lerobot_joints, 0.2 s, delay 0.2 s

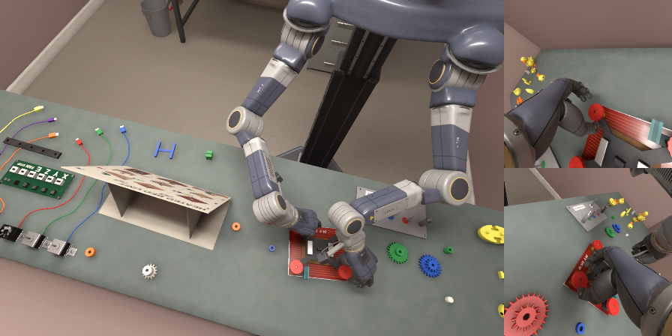R joints 20 53 -57 63 79 -90 -79, 497 -51 72, 0 0 -100, -34 94 0, 46, tips 15 17 124, 23 79 125, 6 79 125, -10 40 65, -21 39 59. L joints 10 61 -75 64 22 -102 107, 586 123 72, 0 0 -100, -50 -87 0, 53, tips 15 -13 125, 24 -81 126, 6 -81 126, -10 -41 66, -21 -39 60. Torso joints 621. Base. Camera 789 -143 921, -45 -12 -88, -32 95 3
{"right_j1.pos": 20.3, "right_j2.pos": 53.0, "right_j3.pos": -57.2, "right_j4.pos": 63.1, "right_j5.pos": 78.9, "right_j6.pos": -89.9, "right_j7.pos": -79.0, "right_grip.pos": 48, "right_thumb_x.pos": 15.3, "right_thumb_y.pos": 17.3, "right_thumb_z.pos": 124.1, "right_index_x.pos": 23.3, "right_index_y.pos": 78.5, "right_index_z.pos": 125.1, "right_middle_x.pos": 5.9, "right_middle_y.pos": 78.6, "right_middle_z.pos": 124.8, "right_ring_x.pos": -9.8, "right_ring_y.pos": 40.2, "right_ring_z.pos": 65.5, "right_little_x.pos": -21.2, "right_little_y.pos": 39.5, "right_little_z.pos": 59.1, "left_j1.pos": 9.7, "left_j2.pos": 61.0, "left_j3.pos": -74.5, "left_j4.pos": 63.7, "left_j5.pos": 22.1, "left_j6.pos": -101.5, "left_j7.pos": 106.8, "left_grip.pos": 56, "left_thumb_x.pos": 14.9, "left_thumb_y.pos": -12.6, "left_thumb_z.pos": 124.7, "left_index_x.pos": 23.7, "left_index_y.pos": -80.7, "left_index_z.pos": 125.7, "left_middle_x.pos": 6.5, "left_middle_y.pos": -81.3, "left_middle_z.pos": 125.6, "left_ring_x.pos": -9.5, "left_ring_y.pos": -40.7, "left_ring_z.pos": 65.7, "left_little_x.pos": -21.1, "left_little_y.pos": -38.9, "left_little_z.pos": 59.6, "t1.pos": 621.1, "forward.pos": 0.0, "left.pos": 0.0, "turn_left.pos": 0.0}

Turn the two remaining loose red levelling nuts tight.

{"right_j1.pos": 20.2, "right_j2.pos": 52.6, "right_j3.pos": -57.3, "right_j4.pos": 62.4, "right_j5.pos": 78.6, "right_j6.pos": -89.4, "right_j7.pos": -79.7, "right_grip.pos": 44, "right_thumb_x.pos": 15.2, "right_thumb_y.pos": 19.3, "right_thumb_z.pos": 124.1, "right_index_x.pos": 23.5, "right_index_y.pos": 76.8, "right_index_z.pos": 125.3, "right_middle_x.pos": 5.9, "right_middle_y.pos": 77.3, "right_middle_z.pos": 125.0, "right_ring_x.pos": -9.9, "right_ring_y.pos": 40.3, "right_ring_z.pos": 66.3, "right_little_x.pos": -21.3, "right_little_y.pos": 39.5, "right_little_z.pos": 59.1, "left_j1.pos": 9.7, "left_j2.pos": 60.4, "left_j3.pos": -74.7, "left_j4.pos": 63.4, "left_j5.pos": 21.8, "left_j6.pos": -100.9, "left_j7.pos": 106.9, "left_grip.pos": 44, "left_thumb_x.pos": 15.4, "left_thumb_y.pos": -18.7, "left_thumb_z.pos": 124.2, "left_index_x.pos": 23.7, "left_index_y.pos": -76.7, "left_index_z.pos": 125.1, "left_middle_x.pos": 6.5, "left_middle_y.pos": -77.3, "left_middle_z.pos": 125.1, "left_ring_x.pos": -9.5, "left_ring_y.pos": -40.8, "left_ring_z.pos": 65.8, "left_little_x.pos": -20.9, "left_little_y.pos": -38.9, "left_little_z.pos": 59.6, "t1.pos": 621.1, "forward.pos": 0.0, "left.pos": -0.1, "turn_left.pos": 0.0}
